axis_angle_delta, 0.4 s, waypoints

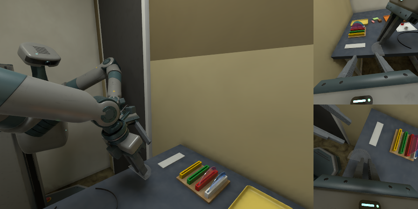R 375 -515 30, 42 13 -90, 39 -92 5, 16. L 427 -391 49, 23 -79 -56, -96 -28 0, 70. Camera 225 -921 359, 46 86 -23, 88 -47 -1

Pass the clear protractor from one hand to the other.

right position: 2.0 -2.4 -0.2; rotation: 0.14 -0.81 0.57 19.0
left position: 0.0 0.0 0.0
